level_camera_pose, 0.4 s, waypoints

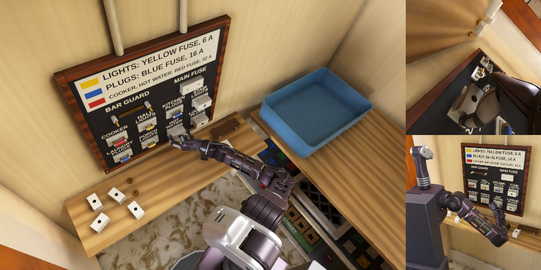R -23 951 629, -57 1 83, -82 1 -57, 64, tips 12 6 104, 20 84 106, 6 80 104, -9 36 47, -18 35 43. Base. Camera 1906, 7 83 55, 100 -8 0
R494738407443501583418501443064t500500500i500500500m500500500r500500500l500500500 B500500500

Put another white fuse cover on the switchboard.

R497739401445505583417499444081t500488499i500505498m500505500r500499505l500498505
